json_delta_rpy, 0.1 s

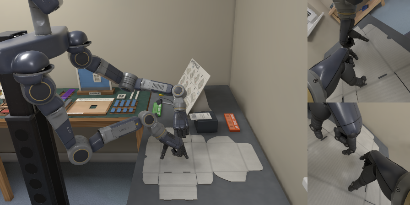R 533 0 32, 1 0 -100, 100 2 1, 70, tips 15 -12 123, 15 101 125, 6 44 75, -10 40 66, -22 39 60. L 545 113 53, 0 -2 -100, -2 100 -2, 42, tips 15 -7 121, 15 -86 121, 6 -44 74, -10 -40 66, -21 -39 60. Base. Camera 553 -1014 749, -9 91 -40, 100 8 -5

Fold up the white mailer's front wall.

{"right": {"position": {"x": 0.7, "y": 0.8, "z": -5.9}}, "left": {"position": {"x": 3.6, "y": 3.5, "z": -0.2}, "grip": 0.40, "thumb": {"thumb_x": -1.0, "thumb_y": 11.4, "thumb_z": -0.3}, "index": {"index_x": -1.2, "index_y": -11.7, "index_z": -0.2}, "little": {"little_x": 0.5, "little_y": 1.0, "little_z": 0.6}}}
